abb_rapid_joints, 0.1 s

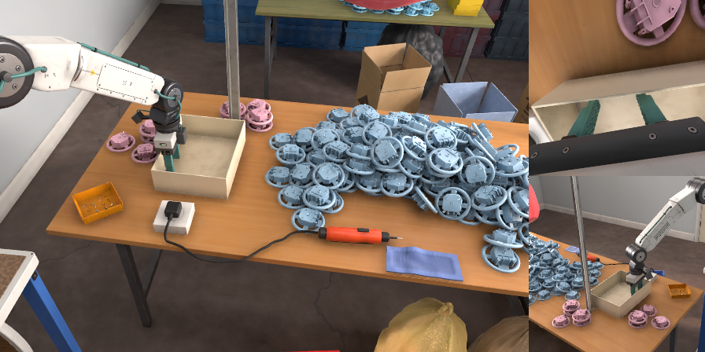R joints -64 50 78 0 52 62, 553 616 37, 0 0 -100, -2 100 0, 56. Camera 889 -287 840, -7 74 -67, 99 10 1
MoveAbsJ [-63.8,50.3,78.2,0.0,51.6,62.4], vmax, fine, tool0;
g_MoveTo 55.8;

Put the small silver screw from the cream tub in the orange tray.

MoveAbsJ [-64.2,50.3,80.6,0.1,49.2,62.2], vmax, fine, tool0;
g_MoveTo 29.8;
